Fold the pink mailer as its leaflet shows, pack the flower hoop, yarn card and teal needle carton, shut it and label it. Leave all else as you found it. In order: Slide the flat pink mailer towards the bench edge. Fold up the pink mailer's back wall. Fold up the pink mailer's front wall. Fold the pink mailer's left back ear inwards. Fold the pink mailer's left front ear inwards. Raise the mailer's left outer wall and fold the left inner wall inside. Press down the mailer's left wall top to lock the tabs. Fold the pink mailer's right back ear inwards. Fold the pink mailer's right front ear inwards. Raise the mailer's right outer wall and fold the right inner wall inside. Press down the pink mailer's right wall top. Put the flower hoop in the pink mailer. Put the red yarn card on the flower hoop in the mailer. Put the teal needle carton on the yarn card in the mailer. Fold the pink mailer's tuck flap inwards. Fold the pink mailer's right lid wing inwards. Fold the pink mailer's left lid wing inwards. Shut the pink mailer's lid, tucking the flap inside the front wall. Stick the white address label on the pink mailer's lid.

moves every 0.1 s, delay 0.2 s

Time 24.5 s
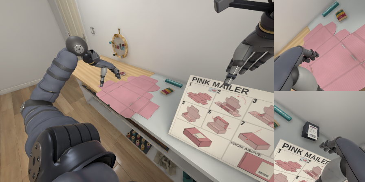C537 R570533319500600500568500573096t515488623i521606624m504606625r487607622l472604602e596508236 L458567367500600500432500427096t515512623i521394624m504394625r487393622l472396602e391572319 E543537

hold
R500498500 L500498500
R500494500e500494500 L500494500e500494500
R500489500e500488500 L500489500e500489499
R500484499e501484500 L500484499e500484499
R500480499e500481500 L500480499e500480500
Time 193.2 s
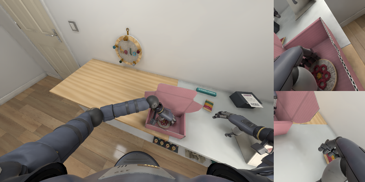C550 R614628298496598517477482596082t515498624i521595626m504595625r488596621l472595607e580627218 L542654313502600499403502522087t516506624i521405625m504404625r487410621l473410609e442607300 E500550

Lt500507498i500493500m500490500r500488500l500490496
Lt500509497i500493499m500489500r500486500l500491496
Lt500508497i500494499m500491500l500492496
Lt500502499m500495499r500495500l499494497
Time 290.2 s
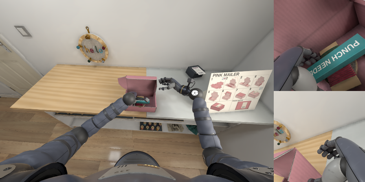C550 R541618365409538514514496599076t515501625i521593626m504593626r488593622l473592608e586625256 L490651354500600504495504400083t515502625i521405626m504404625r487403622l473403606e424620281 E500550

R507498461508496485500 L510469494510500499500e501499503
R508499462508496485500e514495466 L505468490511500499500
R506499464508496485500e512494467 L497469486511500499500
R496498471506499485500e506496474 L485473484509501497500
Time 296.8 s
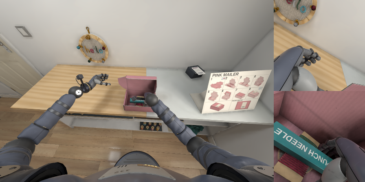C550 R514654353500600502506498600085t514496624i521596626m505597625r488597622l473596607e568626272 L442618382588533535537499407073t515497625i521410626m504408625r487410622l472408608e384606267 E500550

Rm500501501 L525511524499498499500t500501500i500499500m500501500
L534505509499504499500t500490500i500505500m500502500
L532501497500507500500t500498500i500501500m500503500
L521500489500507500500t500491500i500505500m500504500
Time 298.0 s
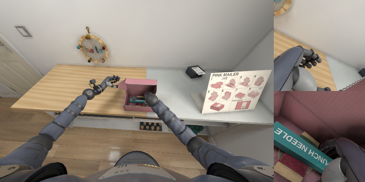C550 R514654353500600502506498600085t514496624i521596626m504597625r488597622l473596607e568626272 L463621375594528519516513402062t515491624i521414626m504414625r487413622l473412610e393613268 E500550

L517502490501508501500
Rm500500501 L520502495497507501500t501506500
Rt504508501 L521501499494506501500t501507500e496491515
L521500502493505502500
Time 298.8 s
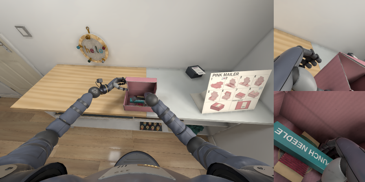C550 R514653353500600502506498600085t515496624i521596626m504597626r488597622l473596607e568626272 L479621372595531500499502400068t514497624i521414626m504414625r487413622l473412610e396611277 E500550

L502501502499499500500t502498500
Rm500499500 L500501502t502498500
Rt505509502 Lt502497500
hold
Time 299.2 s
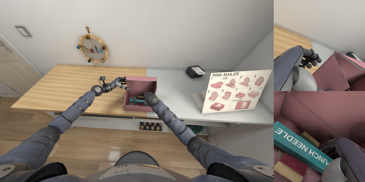C550 R514653353500600502506498600085t514497624i521596626m504598625r488597622l473596607e568626272 L480621373595531500500501400066t515495624i521414626m504414625r487413622l473412610e396610278 E500550

Lt501497500
Rm500498501 L501500502t500499500i500504499m500505500r500505500l500502500
L502500502l500502500
L503500502500500501500i500505500m500505500r500505500
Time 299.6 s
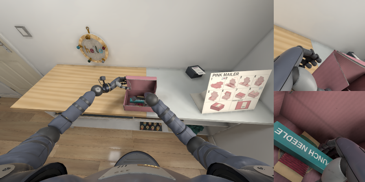C550 R514653353500600501506499600085t515497624i521596626m504597625r488597622l473596607e568626272 L480621373595531500500501400064t515494624i521415625m504415625r487414622l473413610e396610278 E500550

L504500502i500506500m500505500r500505500
L504499501m500505500r500505500l499497498
L504499501i500505500m500505500r500505500l499495498
Rt505510501m500498501 L503499502i500505500m500505500r500505500l499492498
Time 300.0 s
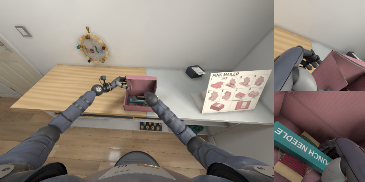C550 R514653353500600502506498600085t515497624i521596626m504597625r488597622l473596607e568626272 L482620373595532500500501400056t514494624i521423625m504423625r487422622l474417611e396609279 E500550

L503499502500499501500m500505500r500505500
L503499502i500504500m500505500r500505500
L503500502i500504500m500505500r500506500
Rm500497500 L504500502i500504500m500505500r500506500
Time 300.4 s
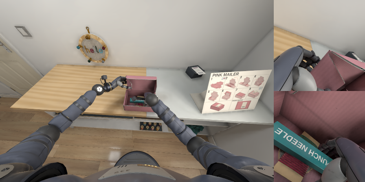C550 R514653353500600502506498600083t515498624i521596626m504597625r488597622l473596607e568626272 L483619373595532501501501400052t514494624i521427625m504428625r488427622l473410609e396609280 E500550

L504499502i500504500m500505500r500506500
R501509499t503507501 L503499502i500504500m500505500r500506500
L503500502499499501500i500504500m500505500r500506500
Rt502506501 L503500502i500504500m500505500r500506500
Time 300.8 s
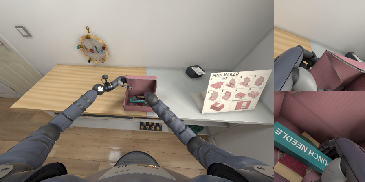C550 R514653353500600501506499600082t517499625i521596626m504597625r488597622l473596607e568626272 L484619373595532501501501400046t514494624i521432625m504434625r488435622l473409609e396609280 E500550

Rt502505501 L503499502i500504500m500505500r500506500
L503499502i500504500m500505500r500506500
Rt501504501 L503499501i500504500m500505500r500506500
L503499501500500501500i500504500m500505500r500501499
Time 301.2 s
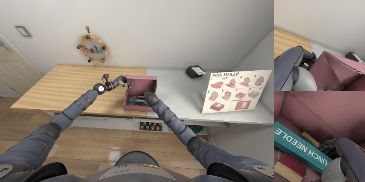C550 R514653353500600501506499600082t517499625i521596626m504596625r488597622l473596607e568626272 L485618373594533501501500400040t514494624i521438625m504441625r488442622l473410609e396608281 E500550

Rt501503501 L504499501i500504500m500505500
L504499501i500504500m500500499
Rt500503500m500499501 Li500504500m500499499
Rt500502500 Li500505500
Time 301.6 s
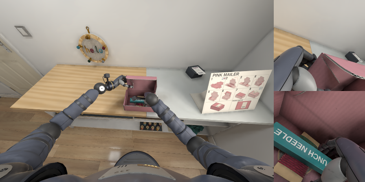C550 R514653353500600501506499600082t516499625i521596626m504596625r488597622l473596607e568626272 L486618373594534501501501400037t514494624i521442625m504444626r488443621l472409609e397608282 E500550

Li500505500
Rt499501500 Lt501490500i500502499m500501500
Lt501481499i500504497m500503499r500501500
Lt502475498i499508496m500504498l500501500
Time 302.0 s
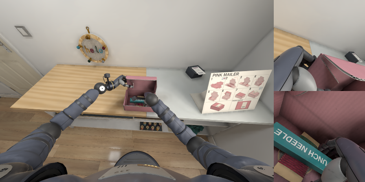C550 R514653353500600502506498600082t516499625i521596626m504596626r488597622l473596607e568626272 L486617373594534501501501400035t514494624i521445626m504443625r488442621l472409609e397608282 E500550

Rt499501500 Li499510496m500504498r500502499
Rt499500500 Lt501485498i499515496m501509498l500501500
Rt498500500m501500500 Li499514495m500507499l500502501
Rm500501500 Lt500492499i499513496m500506500
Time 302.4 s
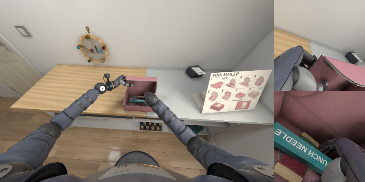C550 R514653353500600502506498600082t516499625i521596626m504596626r488597622l473596607e568626272 L486618373594534501501501400009t516473623i521451623m504448623r488444620l472411609e397608282 E500550

Rt498500500 Lt500489497i499512495m500506499
Rt498499500 Lt500494499i500506498m500502499l501500500
Lt500499500i500499500m500499500
Rt498498500 Lt500501500i501497500m500497500r500498500l500497499
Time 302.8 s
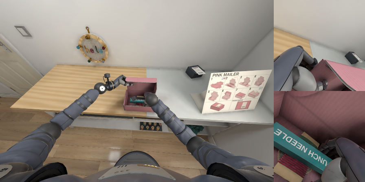C550 R514653353499600502506498600082t516499625i521596626m504596625r488597622l473596607e568626272 L486617373594534501501501400006t515474623i520454624m504452624r488445620l472412610e397608282 E500550

Lt500502500i500496500m500496500r500497500l500496499
Rt497498499 L500501501t500503500i500495500m500495500r500495500l500496499
Rt497497499 Lt500508500i500484501m500490500r500488501l500493497
Lt500518500i500475500m500481500r500483501l501494497
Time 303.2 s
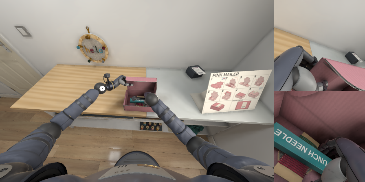C550 R514653353499600502507498600082t516499625i521596626m504596625r488597622l473596607e568626272 L486618373594534501501501400015t515477624i521448624m504447624r488441620l472408608e397608282 E500550

Rm501502500 Lt500519500i500475500m500484501r500485501l500492497
Rt497497499 Lt501516499i500485500m500483501r500490500l500495498
Lt501510499i500495501l499497499
Rt497496499 L498500501t501504500l500501501
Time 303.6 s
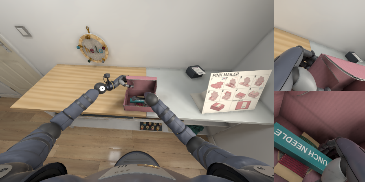C550 R514653353499600502507498600083t516498624i521596626m504596625r488597622l473596607e568626272 L486618373594534501501501400056t515496624i521423625m504428625r488424621l473403606e397608282 E500550

L492500501l500504502
Rt496496500 L486500502t500497501l500505502
R501509498500500499500m500502500 L483500502t500495501l500505502
R501504498 L478501502t500494501l500505502
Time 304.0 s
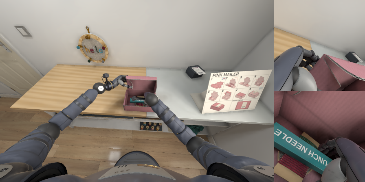C550 R514653353499600502507498600083t516498624i521596626m504596625r488597622l473596607e568626272 L483617373594534501501501400064t516501624i521422626m504422625r488422621l472406608e395607281 E500550

R502495497 L471501502t500494500l500505501
R500482498t500499500m499499501 L468502504t500495500l500506501
R496470499t502507501i500497500m500497500e498494511 L469505508t499496500l500506500
R492468498504500500500t503516502i500493501m500495500 L475513518500502499500t499495500
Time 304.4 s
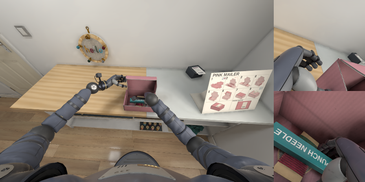C550 R514648352500600502507498600087t512495624i521596626m504598625r488597622l473596607e567626272 L469618375594534501501500400056t515493624i521422626m504422625r488422621l472414610e391606277 E500550

R489471497509500499500t502502500i500499500m500499500 L484524530500504498500t500494500l500502500
R488476496512500499500t501496499i500503500m500501500 L492529535500504498500t500493500l500503500
R490479494513500499500i500505499 L496528533500504499500t500494500
R491479490514500499500 L500526527500505500500
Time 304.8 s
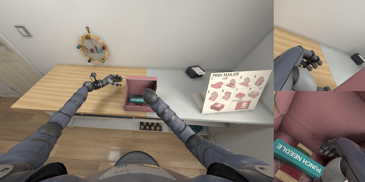C550 R509636351501599516507484599081t515499625i521595626m504596625r488597622l473596607e566625274 L462628387595531496496500400050t515487624i521422626m504422625r488422621l472419610e402609284 E500550

R491472479515500499500 L518520513500507500500
R491465470516500499500 L538515500500510500500
R493460471514499499500e499502497 L546513494500511501500
R494458477509498499500e494498507 L548512493500510502500
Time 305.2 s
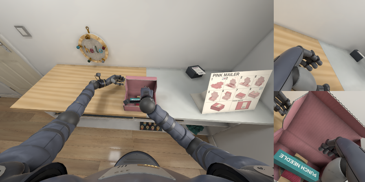C550 R506624344503593536507464593084t515497624i521596625m504596625r488597622l473596607e566627269 L471636391594530485484500401047t515484624i521422626m504422625r488422621l472420609e418605298 E500550

R493455489503497500500e483493521 L547512493500507503500
R491451500498496500500e473487533 L543511494500505504500
R489449505495495500500e467481539 L526508496
R490451507494494500500 L508502499
